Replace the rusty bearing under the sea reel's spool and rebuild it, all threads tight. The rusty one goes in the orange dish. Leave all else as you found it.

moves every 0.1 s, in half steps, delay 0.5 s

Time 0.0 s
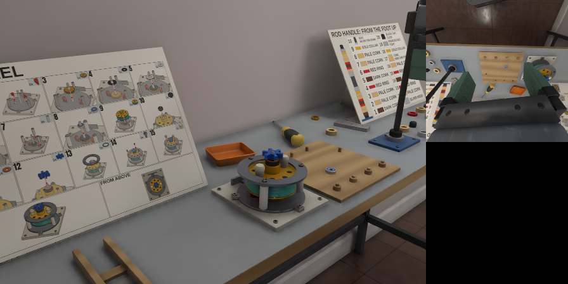C522 R595535417501600500436500423094e655455366

hold
B505500497
B517500490
B532499481
B545499473
B552499470
B553499470
R502500501 B547499472
B536499478
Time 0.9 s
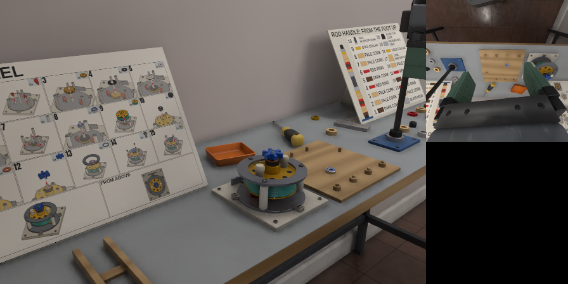C522 R592535424500600500434500425094e651455372

B521499488
R501498498
hold
hold
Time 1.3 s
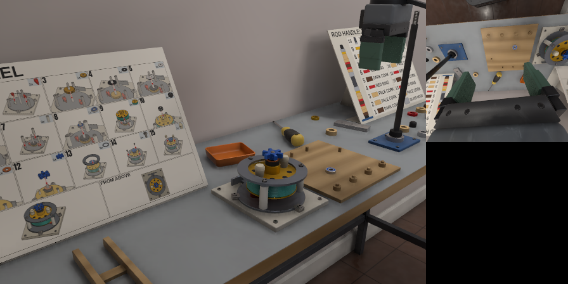C522 R582535446501600500427500431094e636455389

hold
hold
hold
R498480504497480497460 B500500500
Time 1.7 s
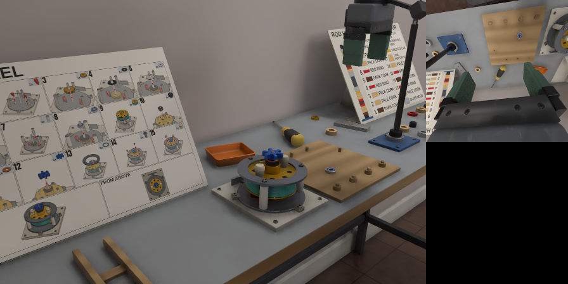C522 R580535452500600500426500433094e633455393

R494468508494456493460
R483500521494432489460
R472544536494414484500
R466568546495404481467
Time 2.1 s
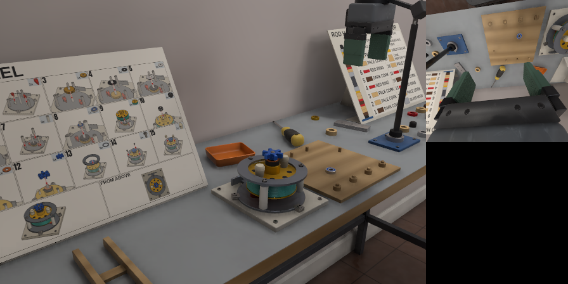C522 R580535451500600500426500433094e633455393

R465570548498402480500
R464570550501402481500
R463572552506402481500
R461572553510402482500
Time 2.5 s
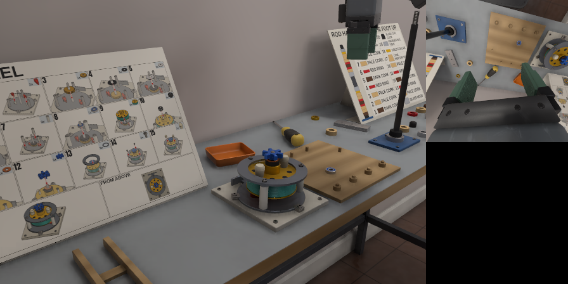C522 R578533455508600497458501409082e630456396

R459570552513402484500
R458570554516400487500
R458570554519400491500
R457570551520402493500
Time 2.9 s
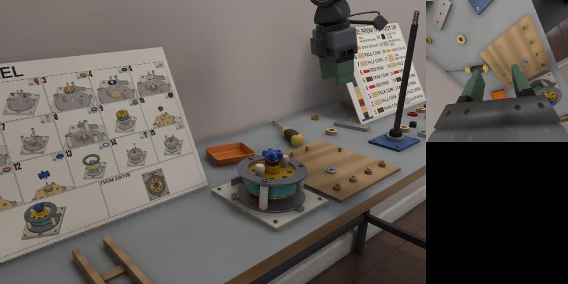C522 R569551467523597509538500408053e613465410

R457568545520406498500
R470562531517426501500
R484552513510450502500
R495530502506474502500
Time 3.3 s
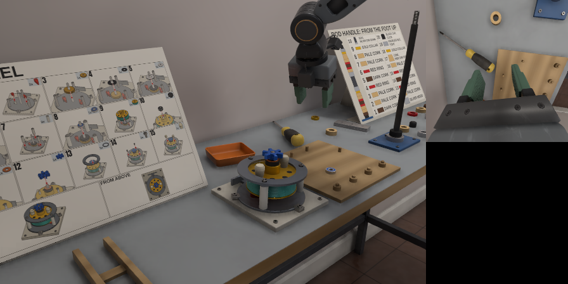C522 R560566479517592535591500459053e604472416

hold
hold
hold
hold
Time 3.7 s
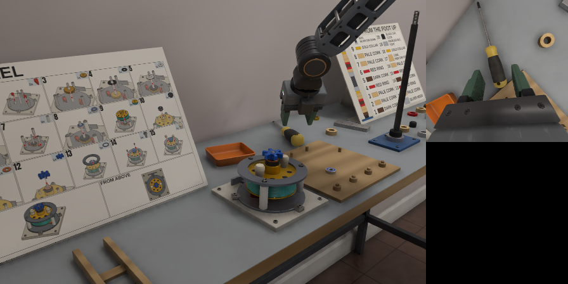C522 R553580486494587549599499513053e601477421

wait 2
R499506497
R498512495
R499522497
R500528500
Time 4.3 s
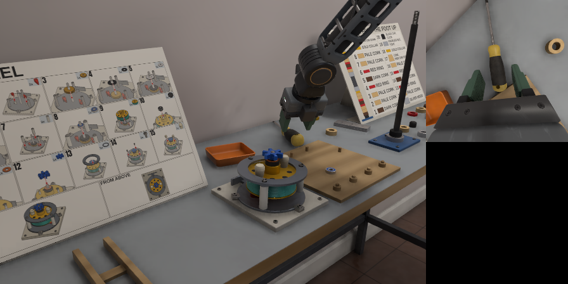C522 R553581486492587549599500517053e601477421

R500532500
R500530500
R500518500
R500508500
hold
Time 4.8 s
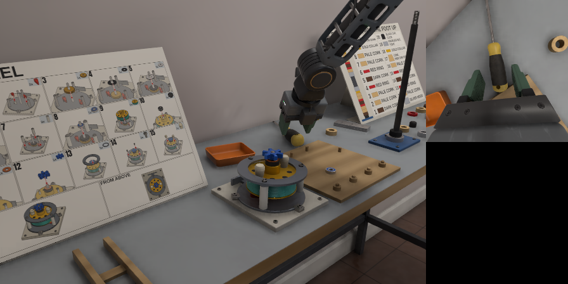C522 R553585485492587549599500517053e599479422

R500500500
R500500500500500500496
hold
hold
